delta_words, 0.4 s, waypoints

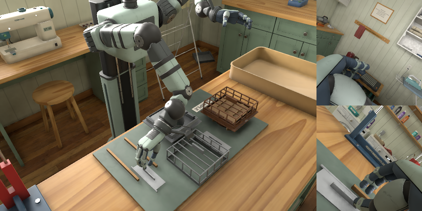R -59 653 529, -22 92 -32, -70 -38 -61, 15, tips 13 25 105, 20 53 105, 5 53 105, -8 34 56. L 292 354 954, 5 12 -99, -100 5 -5, 81, tips 13 10 103, 18 -89 104, 3 -89 105, -11 -90 102. Base. Camera 705, -2 61 79, 100 3 0

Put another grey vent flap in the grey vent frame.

R right 6 down 22 near 17 tipaway 7 cw 1 tipright 1 close 1t500500500i500500500m500500500r500500500 L near 1 tipaway 0 B500500500
